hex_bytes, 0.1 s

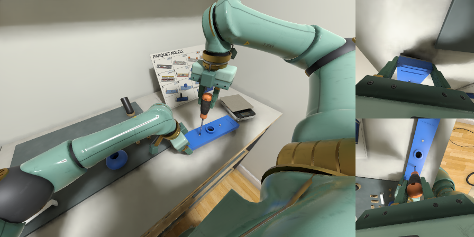R 97 238 323, 0 100 0, 85 0 -53, 31. L 27 423 284, 38 90 20, -47 0 88, 79. Base. Head -37 44. Camera 449, 0 70 72, 100 0 0

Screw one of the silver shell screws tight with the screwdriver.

7FB80A8008047F9AABCD08008008008008008005E7800800800800800
